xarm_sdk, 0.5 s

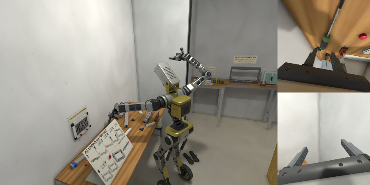R 356 -364 679, 99 -9 -7, -7 -96 26, 110. L 467 496 80, -21 66 -72, -94 -33 -3, 46. Base. Camera -946 1119 1061, 74 -54 -39, -61 -79 -6
right.set_servo_cartesian([355.8, -363.5, 678.5, 105.0, -74.3, 70.4])
right.set_gripper_position(850)
left.set_servo_cartesian([467.5, 496.0, 79.6, -177.3, 43.8, -68.9])
left.set_gripper_position(352)
base.move(0.0, 0.0, 0.0)

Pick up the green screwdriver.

right.set_servo_cartesian([355.8, -363.5, 678.5, 104.9, -74.3, 70.5])
left.set_servo_cartesian([466.8, 501.4, 54.3, -179.6, 48.1, -72.3])
